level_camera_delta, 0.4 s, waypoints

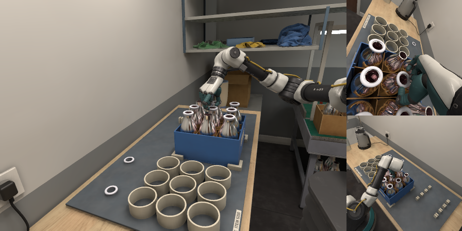R 152 304 848, -1 100 -1, -71 -1 -70, 29, tips 16 16 107, 16 78 108, 7 44 74, -10 40 66, -22 40 59. Base. Camera 1409, -2 36 93, 100 5 0

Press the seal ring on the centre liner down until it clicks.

R499492500500500500501t500500500i500500500m500500499r500500500l500500499 B500500500
